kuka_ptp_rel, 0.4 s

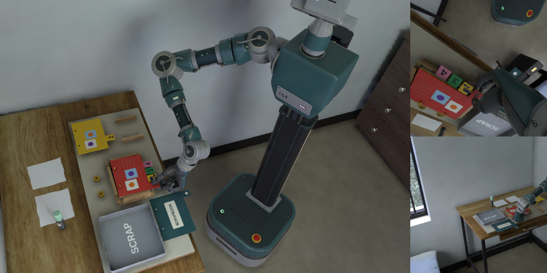R joints 55 50 -95 109 27 -75 -74, 495 -229 806, 79 -45 -41, -35 21 -91, 16, tips 15 31 124, 24 63 125, 6 63 125, -10 40 66, -22 39 60. Torso joints 743. Base. Camera 1039 298 2010, -54 -35 -77, -64 76 10

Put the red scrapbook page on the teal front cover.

PTP_REL {A1 0.03, A2 -0.07, A3 0.04, A4 -0.14, A5 0.07, A6 0.04, A7 -0.08}
GRIP(8.1)
SET_thumb({thumb_x 0.0, thumb_y 3.9, thumb_z 0.0})
SET_index({index_x 0.0, index_y -4.1, index_z 0.0})
SET_middle({middle_x 0.0, middle_y -4.8, middle_z 0.1})
